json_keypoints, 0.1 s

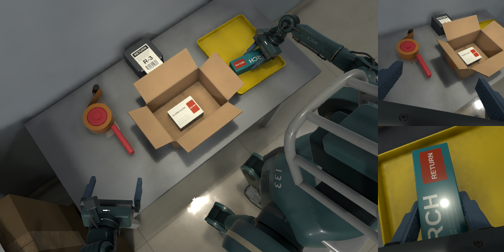R 415 -402 770, 27 56 -79, 91 -42 1, 54. L 433 287 1075, 50 -66 -56, -81 -59 -4, 110. Base. Camera 204 263 1906, 20 -25 -95, -79 -61 -1
{"right": {"points": [382.8, -468.9, 864.3, 381.4, -386.7, 769.4, 448.2, -417.8, 770.1]}, "left": {"points": [372.4, 366.4, 1141.8, 380.5, 249.0, 1072.7, 485.5, 325.5, 1077.3]}, "base": [0.0, 0.0, 0.000]}

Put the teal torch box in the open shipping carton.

{"right": {"points": [382.9, -469.1, 864.3, 382.1, -387.1, 769.5, 447.6, -417.7, 770.1]}}
